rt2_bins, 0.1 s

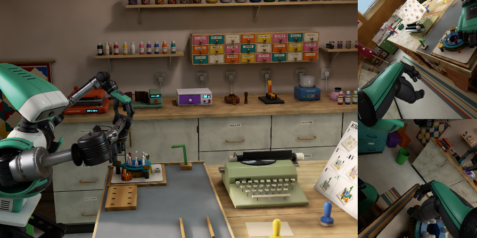R 384 150 83, 0 0 -100, -34 94 0, 29, tips 21 25 124, 23 69 125, 6 69 125, -10 41 63, -22 40 57. L 416 432 202, -1 0 -100, -91 41 1, 29, tips 15 -25 125, 23 -69 126, 6 -69 125, -10 -40 66, -21 -39 59. Base. Camera 527 -1713 701, 7 97 -23, 100 -8 -2

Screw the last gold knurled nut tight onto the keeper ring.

0 127 129 128 128 128 128 187 127 128 128 128 128 128 128 128 128 128 128 128 128 128 128 128 128 128 128 128 128 178 128 128 128 128 128 128 128 128 128 128 128 128 128 128 128 128 128 128
